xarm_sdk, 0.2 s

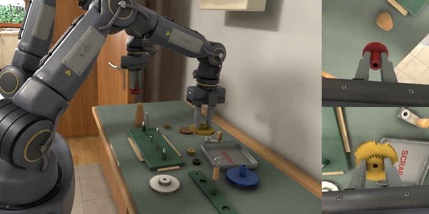R 575 -81 1001, -1 0 -100, 100 -7 -1, 30. L 463 257 1049, 0 0 -100, -90 -44 0, 17. Base. Camera 106 -772 1330, 40 86 -32, 91 -40 5
right.set_servo_cartesian([575.0, -81.1, 1001.2, -179.6, 0.0, 86.1])
right.set_gripper_position(232)
left.set_servo_cartesian([462.5, 257.2, 1048.6, -179.8, -0.2, -63.8])
left.set_gripper_position(128)
base.move(0.0, 0.0, 0.0)

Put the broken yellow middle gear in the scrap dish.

right.set_servo_cartesian([610.3, -109.9, 988.3, -179.8, 0.0, 86.0])
right.set_gripper_position(189)
left.set_servo_cartesian([462.5, 257.0, 1048.6, -179.8, -0.1, -63.8])
left.set_gripper_position(84)
